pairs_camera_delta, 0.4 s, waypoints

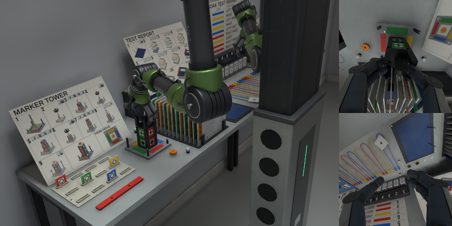R 358 -295 1631, -9 75 66, -87 26 -42, 50, tips 0 -34 145, 12 33 146, -12 33 146. L -94 20 1343, 18 78 60, -75 -28 59, 28, tips 0 22 145, 12 -23 146, -12 -23 147. Base. Camera 715, -6 -90 -43

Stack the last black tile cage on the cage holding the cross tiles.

R: position x=+0 y=+0 z=+0 grip=-1 thumb thumb_x=+0 thumb_y=+0 thumb_z=+0 index index_x=+0 index_y=+0 index_z=+0 middle middle_x=+0 middle_y=+0 middle_z=+0 | L: position x=+0 y=+4 z=+2 rotation rx=+0.0 ry=+0.0 rz=+0.0 grip=+4 thumb thumb_x=+0 thumb_y=+3 thumb_z=+0 index index_x=+0 index_y=-3 index_z=+0 middle middle_x=+0 middle_y=-3 middle_z=+0 | base forward=+0 left=+0 turn_left=+0.0
